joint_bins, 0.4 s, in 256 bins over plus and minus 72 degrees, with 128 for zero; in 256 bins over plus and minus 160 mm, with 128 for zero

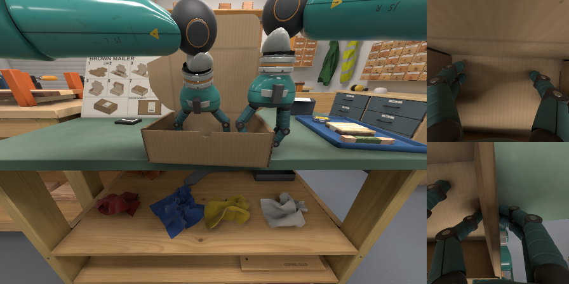R joints 86 49 -61 100 -103 93 -17, 503 -115 875, 7 0 -100, -9 -100 -1, 27, tips 0 -35 146, 12 9 147, -12 9 147. L joints 89 36 -66 95 -126 86 -19, 567 29 871, 41 0 -91, -8 -100 -4, 113, tips 0 66 146, 12 -65 147, -12 -65 147. Torso joints 440. Base. Head 0 24. Camera 195 0 1012, 91 0 -40, 0 -100 0

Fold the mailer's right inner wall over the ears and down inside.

128 129 128 128 128 128 128 0 128 144 123 128 115 122 128 118 123 128 128 128 128 128 128 128 199 128 128 128 128 128 128 128 128 128 128 128 128 128 128 128
